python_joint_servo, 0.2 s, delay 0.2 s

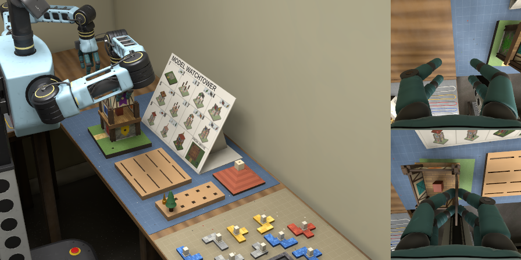R joints 106 11 -97 102 -76 84 -4, 369 37 199, 0 -2 -100, 6 -100 2, 0, tips 19 -5 131, 19 8 130, -19 7 131, -19 -6 130. L joints 120 91 -113 136 -85 95 -43, 329 319 190, 0 0 -100, 5 -100 0, 50, tips 19 33 131, 19 -33 131, -19 -33 131, -19 33 131. Torso joints 692. Base. Camera -178 -1845 1305, 34 77 -54, 91 -41 0
right.servo_j([1.844, 0.196, -1.697, 1.788, -1.328, 1.467, -0.073])
right.gripper.move(0.000)
right.move_thumb(0.019, -0.005, 0.131)
right.move_index(0.019, 0.008, 0.130)
right.move_middle(-0.019, 0.007, 0.131)
right.move_ring(-0.019, -0.006, 0.130)
left.servo_j([2.091, 1.596, -1.968, 2.370, -1.491, 1.665, -0.742])
left.gripper.move(0.050)
left.move_thumb(0.019, 0.033, 0.131)
left.move_index(0.019, -0.033, 0.131)
left.move_middle(-0.019, -0.033, 0.131)
left.move_ring(-0.019, 0.033, 0.131)
torso.move(0.692)
base.move(0.000, 0.000, 0.000)

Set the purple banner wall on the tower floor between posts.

right.servo_j([1.831, 0.193, -1.711, 1.789, -1.345, 1.453, -0.071])
right.move_thumb(0.019, 0.025, 0.110)
right.move_index(0.019, -0.034, 0.091)
right.move_middle(-0.019, -0.036, 0.092)
right.move_ring(-0.019, 0.033, 0.095)
left.move_thumb(0.019, 0.033, 0.132)
left.move_middle(-0.019, -0.032, 0.131)
left.move_ring(-0.019, 0.032, 0.131)
